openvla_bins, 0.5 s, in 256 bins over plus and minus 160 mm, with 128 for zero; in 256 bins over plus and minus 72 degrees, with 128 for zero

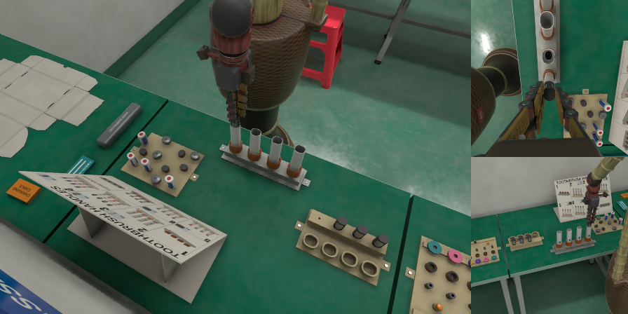R -1 -121 776, 2 55 83, -45 75 -49, 19. Base. Camera 787, -2 -55 -84

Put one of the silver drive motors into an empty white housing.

128 133 136 128 128 128 17 128 128 128
